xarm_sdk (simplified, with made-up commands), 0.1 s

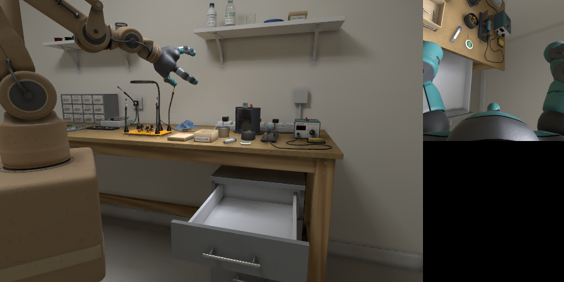R 486 73 1116, 90 20 -38, 38 -79 48, 127, tips 0 -74 120, 64 37 120, -64 37 120. Camera 152 -798 1039, 44 88 -19, 89 -45 0
arm.set_servo_cartesian([485.8, 72.7, 1115.8, 128.7, -52.3, 70.4])
arm.set_gripper_position(815)
arm.move_thumb(0.0, -74.4, 119.9)
arm.move_index(64.0, 36.9, 119.7)
arm.move_middle(-63.9, 36.9, 119.7)

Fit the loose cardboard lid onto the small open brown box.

arm.set_servo_cartesian([489.0, 99.3, 1096.4, 127.6, -45.5, 78.2])
arm.set_gripper_position(820)
arm.move_thumb(0.0, -74.7, 119.8)
arm.move_index(64.2, 37.6, 119.5)
arm.move_middle(-64.2, 37.6, 119.5)
